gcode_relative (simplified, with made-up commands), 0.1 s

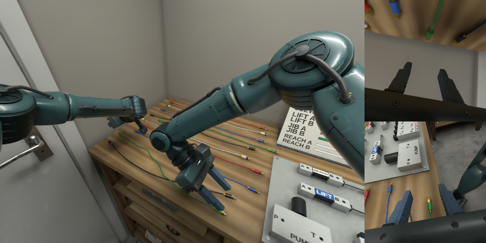R 343 -101 968, -39 -69 -61, -87 49 0, 50. L 679 282 968, 51 63 -59, -78 62 -1, 50. Base. Head 0 34. Camera 118 0 1350, 83 0 -56, 0 -100 0

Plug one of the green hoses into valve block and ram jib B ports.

T1 G91 G1 X-1.8 Y1.3 Z-9.2 A-0.5 B0.3 C0.1 S49.8
T2 G91 G1 X1.0 Y0.5 Z-9.7
